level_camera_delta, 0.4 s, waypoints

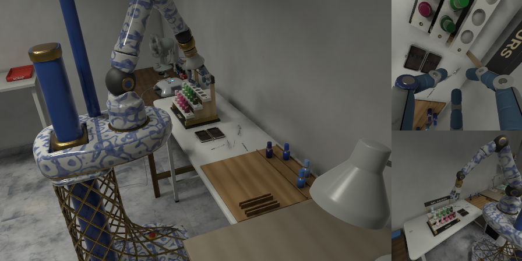R -13 549 1550, 28 96 10, 90 -30 32, 34, tips 0 -25 147, 22 12 147, -22 12 147. Base. Camera 778, -4 46 89, 100 9 0

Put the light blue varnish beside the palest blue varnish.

R591521374500501498501t500499500i500500500m500500500
